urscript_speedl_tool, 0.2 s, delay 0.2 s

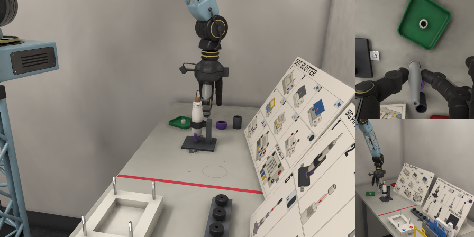R 106 361 1097, -1 100 0, 22 0 98, 17, tips 0 -21 175, 30 97 176, 0 19 177, -30 102 174. Base. Camera 1250, 0 34 94, 100 0 0

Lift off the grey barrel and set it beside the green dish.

speedl(in_tool([0.000, -0.001, 0.019, 0.00, 0.00, 0.00]), a=5)
rq_move(251)
set_thumb([0.000, 0.000, 0.000])
set_index([0.000, 0.000, 0.000])
set_middle([0.000, 0.000, 0.000])
set_ring([0.000, 0.000, 0.000])
set_base([0.000, 0.000, 0.00])
